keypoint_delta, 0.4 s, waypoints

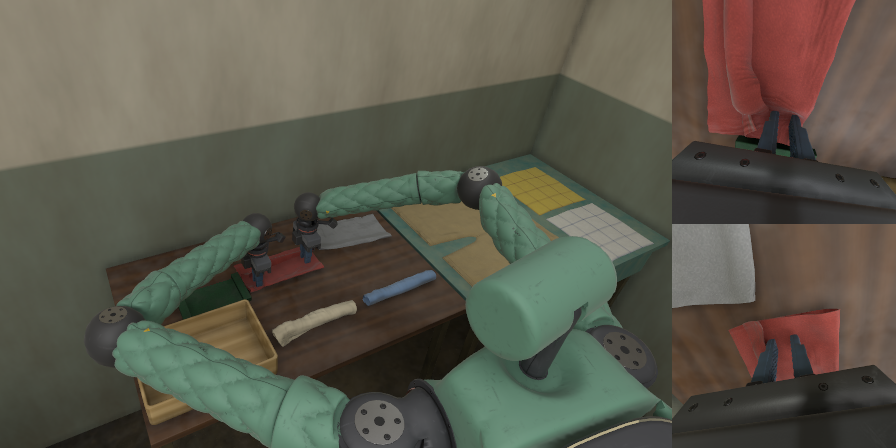R -23 1059 1164, -1 100 1, 48 2 -87, 19. L -166 1059 1045, -1 100 1, 48 2 -88, 16. Camera 1073, 5 62 79, 100 -7 0

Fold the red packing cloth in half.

R499500501502501497503500497 L506501488489501524495496514
